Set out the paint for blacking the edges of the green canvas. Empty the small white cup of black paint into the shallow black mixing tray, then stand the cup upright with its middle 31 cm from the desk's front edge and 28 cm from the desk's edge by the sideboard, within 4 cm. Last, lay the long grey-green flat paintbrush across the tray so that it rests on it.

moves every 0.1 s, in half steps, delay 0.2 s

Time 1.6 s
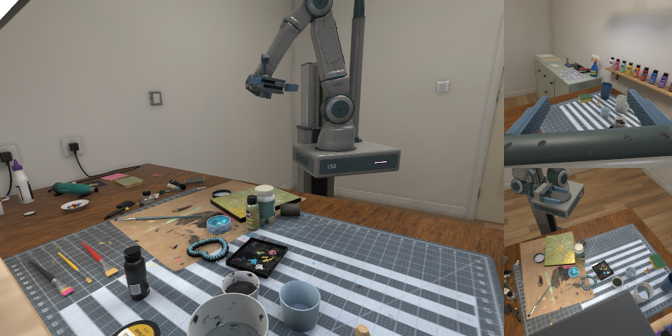C515 R521487448527507404406481472110e562417510

hold
R497502492503502499500
R495506479504504500500
R489518459507506499500
R482532442513508497496
R477548426518512496500
R474560413520514496500
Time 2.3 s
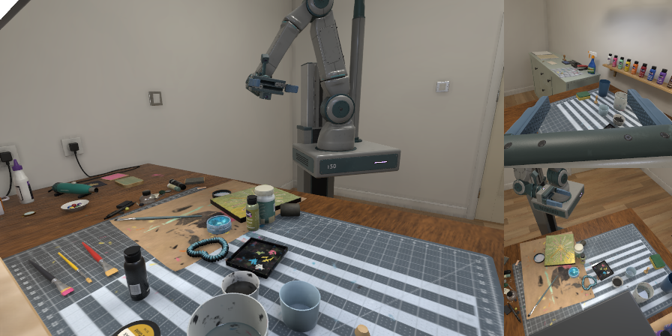C515 R519490440524511404405483474106e561417508

R474566409520516496500
R473570408522516496495
R474572410522516496500
R474574410522516496500
R473576412521518497500
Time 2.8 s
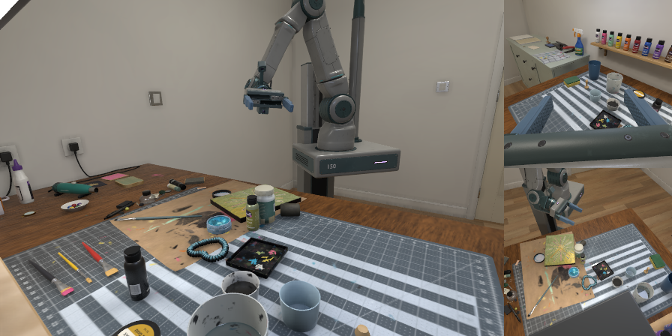C515 R512508416512529405402491485101e551421501

R473576412521518497495e450528457
R474576413522518496500
R473574412522516496500
R473574415521516497500
R475574416521516497496
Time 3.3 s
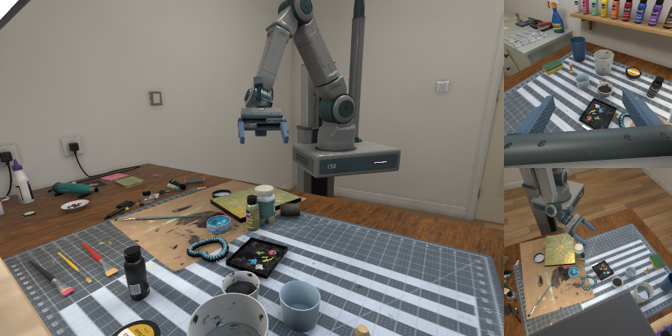C515 R506525396501544410400496497096e538428489

R474576418521516497500
R474574418521516497500
R473574419521516497500
R474572422520516496496
R476572423520516496500
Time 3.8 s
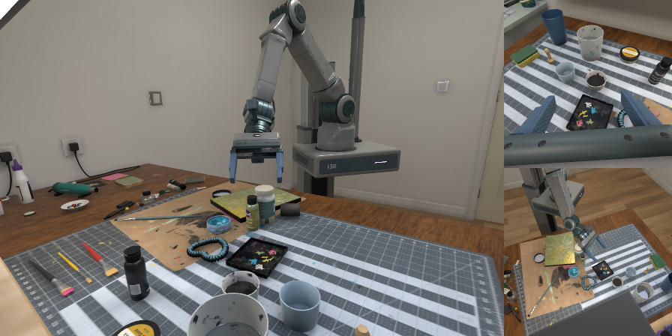C515 R500544375492560420400499509092e530440472

R475572425520516496500
R478568428519514498500
R478564437517514497500
R482554451513512497500
R488540467510508498500
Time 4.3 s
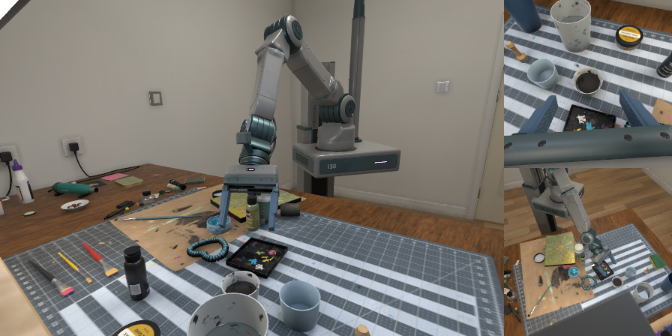C515 R495561357485572432402500521088e524457457

R494522481
R497508492
hold
hold
hold
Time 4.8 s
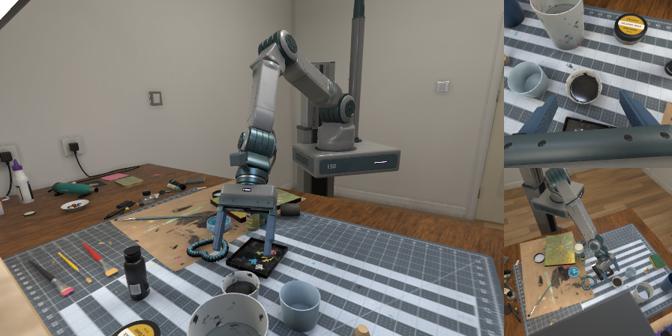C515 R494567352484575436403500525088e521464453

R499508493
R500518482500500500497
R500532469
R502540461500500500496
R499542462
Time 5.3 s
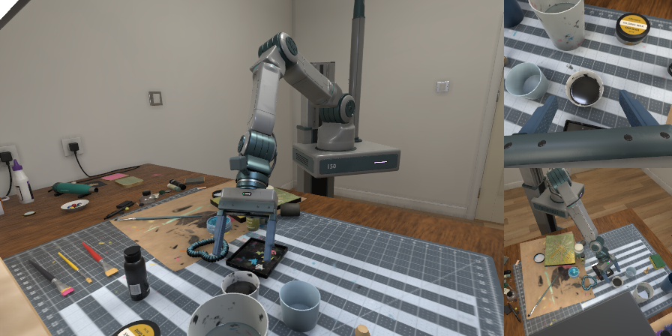C515 R493570349484575436403500525085e521468451

R497536467
R495528475
R496522482
R499512488
R498504495500500500497
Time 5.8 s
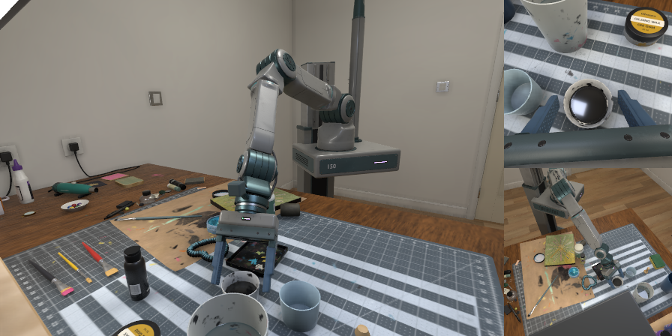C515 R493579341484575436403500525083e519480446

hold
R499500502500500500496
hold
R502500501500500500496
R500500500
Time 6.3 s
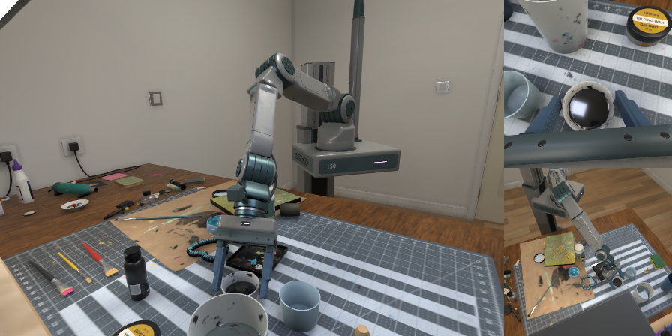C515 R493579341484575436403500524076e518481446

R500500500500500500496
hold
R500500500500500500496
hold
hold
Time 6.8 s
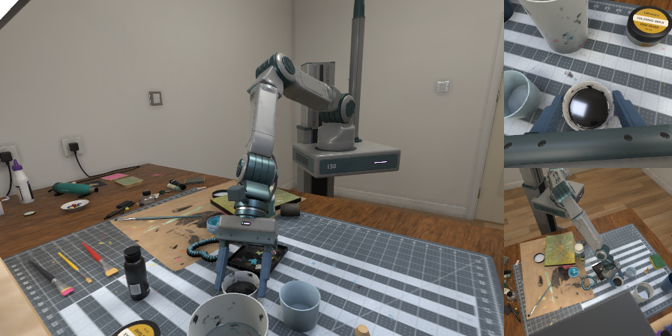C515 R493579341484575436403500525067e518481446

R500500500500500500496
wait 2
R500488500
R500476500
R500458504499496502500e492476521
R504452515500490500500e475478541
R504456536500478500500e445490573
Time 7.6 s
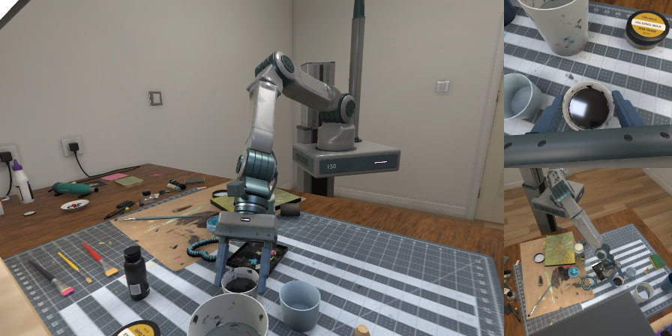C515 R493575341484575436403500524067e518479448

R509470558501468498500
R508482573500462500500
R510492577498460499500
R510498577498460499500
R510502579499462497500
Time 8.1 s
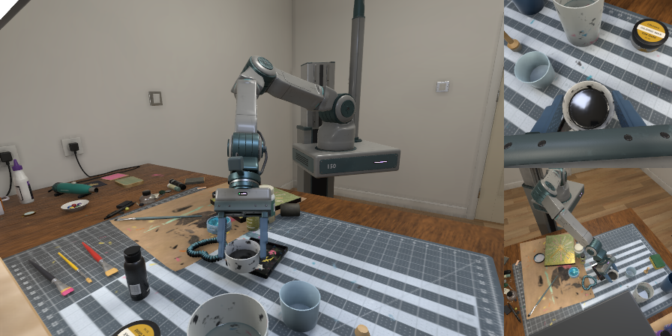C515 R494568355500576435400499499067e502481471

R510504574501466498500
R509506567500470500500
R506508550500478500500
R503510533500486500500
R504506515
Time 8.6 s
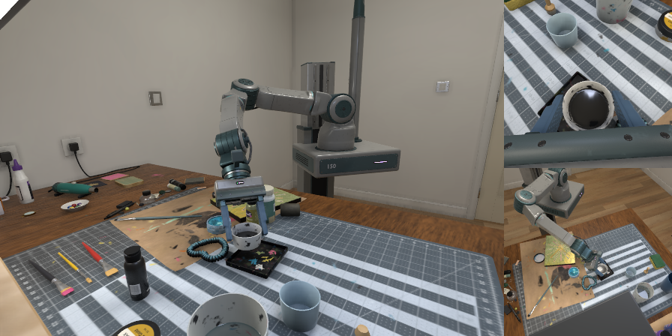C515 R496569373519575437404499471067e491494492

hold
hold
hold
R499502502504498504500
R496502503511498510500
R496502503518500518500
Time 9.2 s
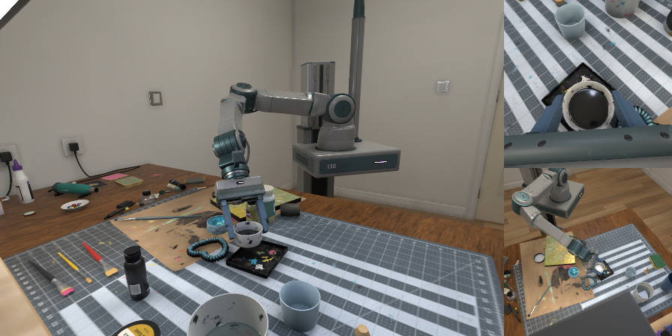C515 R496570374520576438405499469067e491495494

R497502501523502525500
R499502502525500531500
R498500504527500531500
R496500503528500530500
R497498501529500531500
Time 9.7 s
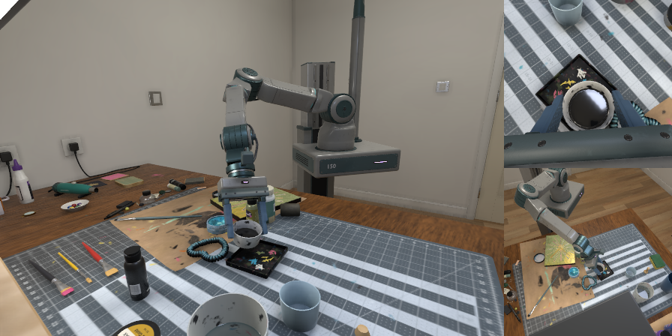C515 R496571375502589454407485467067e498479481

R497498501528500530500
R500496500525500531500
R499498502524500528500
R500498500524500528500
R499496497524502528500
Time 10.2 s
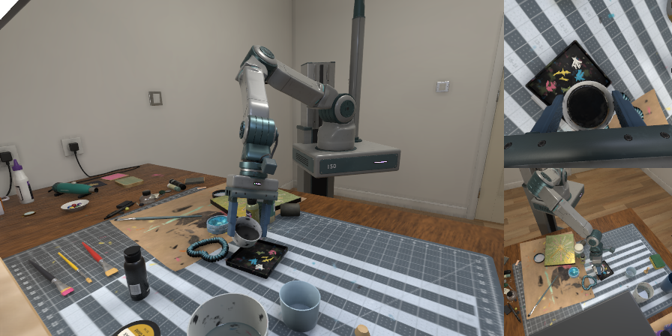C515 R496571375481594473412471463067e510469465

R502496496524500528500
R504496497526500529500
R503496499524500528500
R504496497524500528500
R502496496524500528500
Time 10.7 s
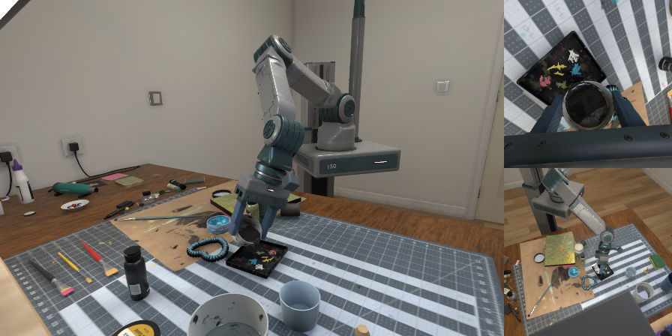C515 R496570375459591493420460455067e521468451

R502496496526500529500
R504496496524500528505
R506496496524500528500
R504494496524500528500
R504496496524500528500
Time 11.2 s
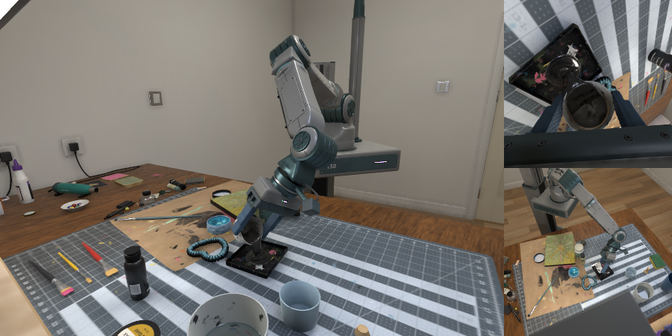C515 R497569374437576512432452445067e532473438

R505494494524500528500
R507496495524500528500
R507494495524500528500
R505496494524500528500
R505496494525500526500
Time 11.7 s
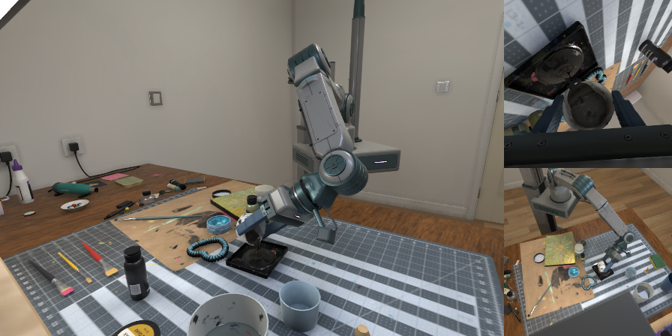C515 R498568373422558525442450436067e542483428

R504498496520500522500
R504496497514500516500
hold
R503500499503500504500
hold
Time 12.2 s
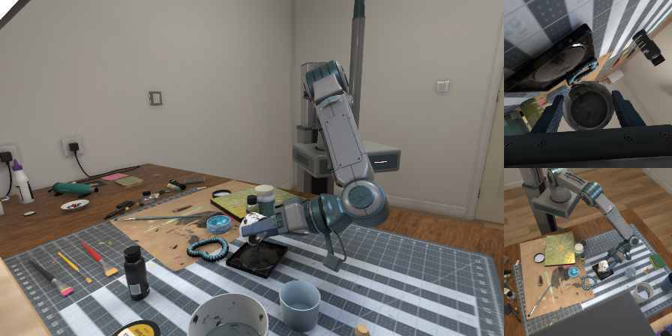C515 R499567371413538533451452427067e550492422

R500500500
hold
hold
hold
hold
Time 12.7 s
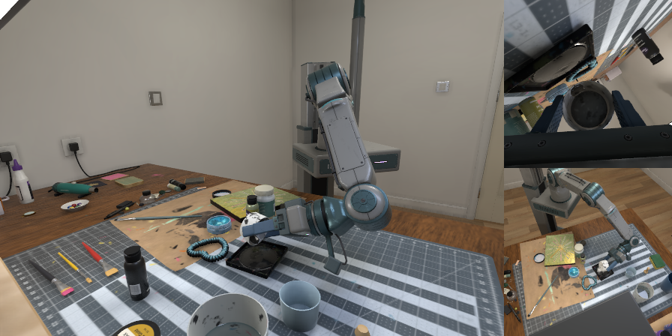C515 R499567371413537533452452427067e550492422

hold
hold
hold
hold
hold
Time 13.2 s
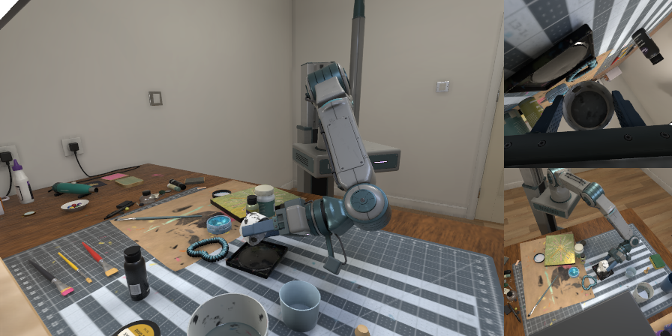C515 R499567371413537533452452427067e550492422

hold
hold
hold
hold
hold
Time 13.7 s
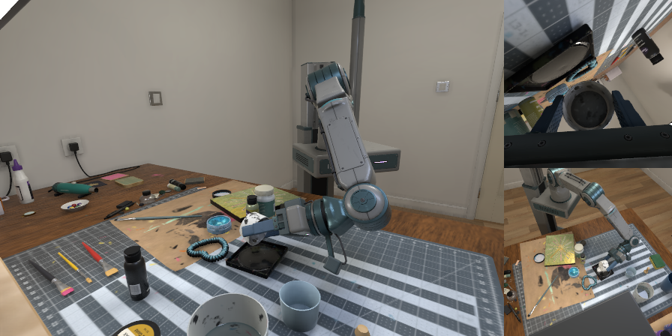C515 R499567371413537533452452427067e550492422

hold
hold
hold
hold
hold
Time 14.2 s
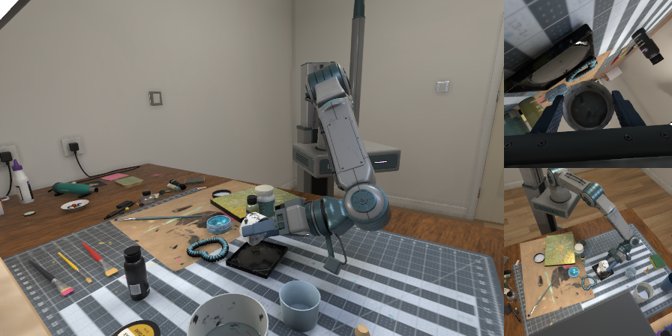C515 R499567371413537533452452427067e550492422

hold
hold
hold
hold
hold
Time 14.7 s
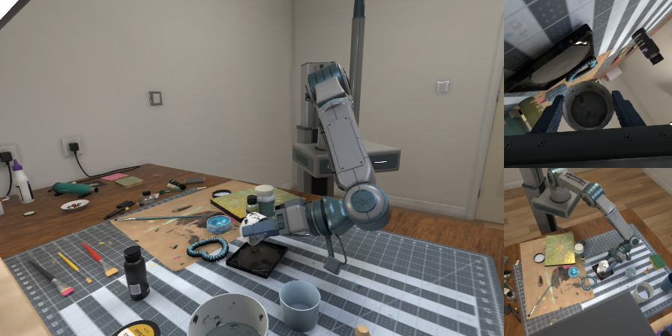C515 R499567371413537533452452427067e550492422

hold
R499500502495502497500
R498500504488502492500
R497500505480504486500
R496500507476506481500
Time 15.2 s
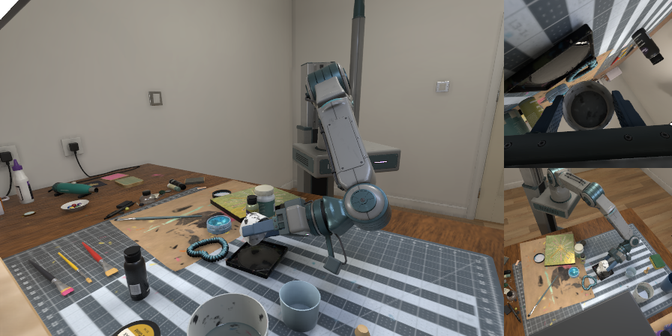C515 R499568372414540533450450429067e549491423

R495500509471506478500
R495502509469506478500
R495502509469506478500
R496502507469508478500
R501496507469508478500
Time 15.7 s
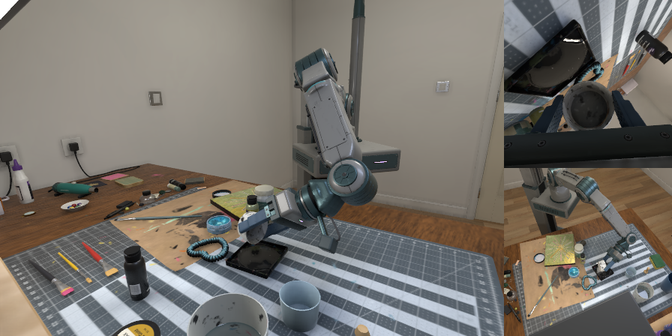C515 R498568373424561524438445445067e540479430

R511492505469506478500
R532488498471506478500
R553492493471506478500e483462534
R569498488471506478500
R573504488469506478500
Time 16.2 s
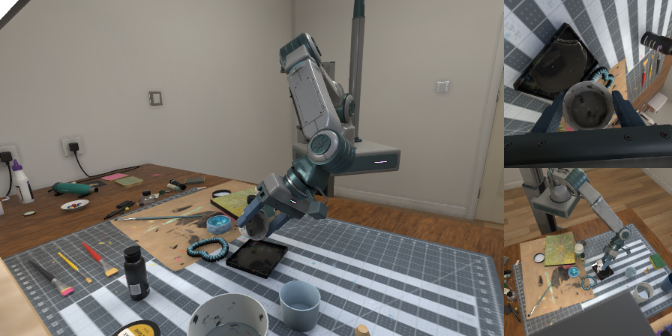C515 R504566374439578510424445464067e534468439

R576506487470506476500
R578508488470506476500
R576510487469506478500
R577510485467506477500
R577508485467506477500
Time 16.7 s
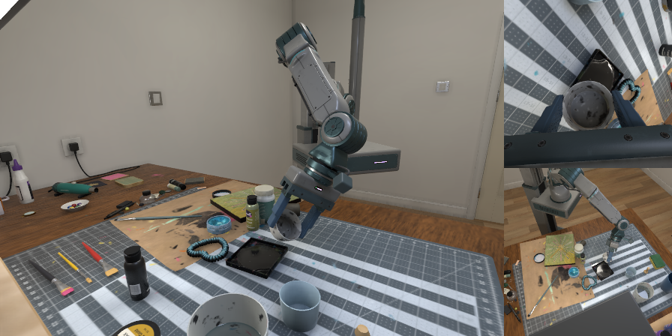C515 R521567371454588492414453480067e533461445

R576508487470506476500e495488513
R574508486469506478500
R574510486469506478500
R574508486469506478500
R574510486470506476500
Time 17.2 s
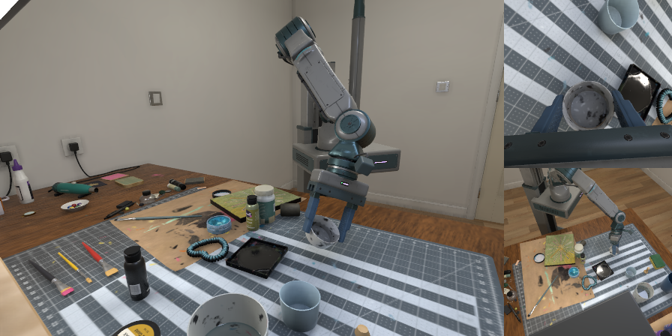C515 R539569367470590469406467497067e533458447

R572510487469506478500e487514498
R571514489469508478500
R569516488469508478500
R560518488469506478500
R546522489474504480500
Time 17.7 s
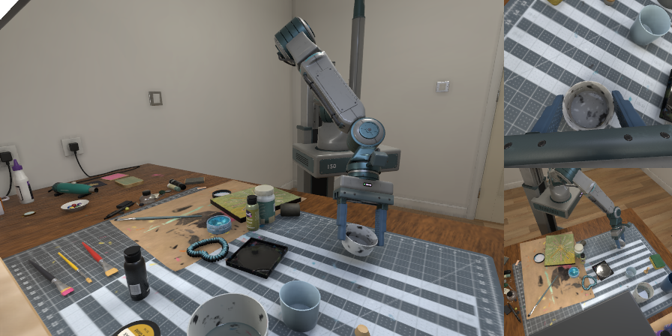C515 R559573364485582445401489510067e530462447

R526524493482504487500
R511526496490502493500
R503526499496500498500
R500518500
R500508500
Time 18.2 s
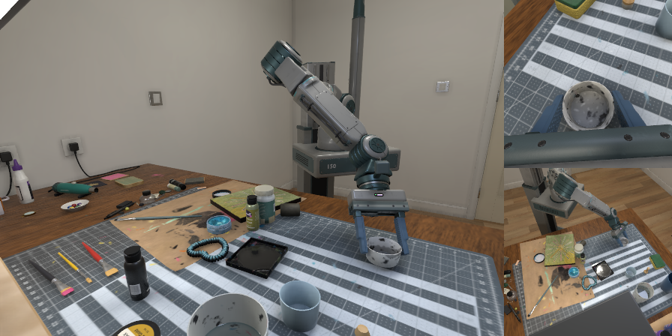C515 R565578362492575435401500513067e522476446

hold
hold
hold
hold
hold
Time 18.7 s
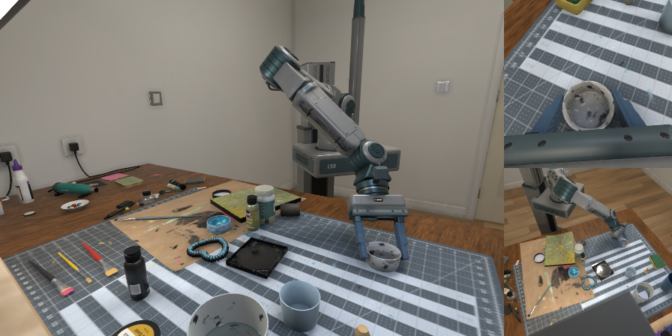C515 R565580362492575435401500513067e522476445

hold
hold
hold
hold
R500500500500500500522
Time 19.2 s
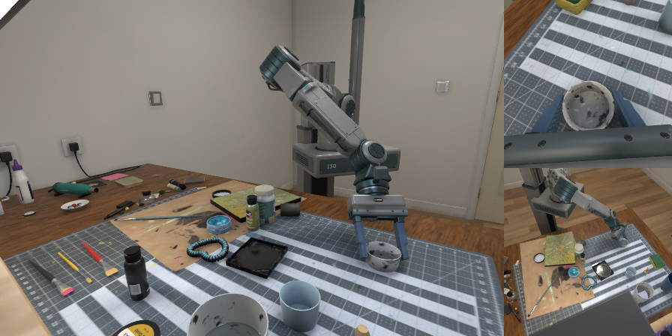C515 R565580362492575435401500513067e522476445

hold
hold
hold
R500498500
R502488505
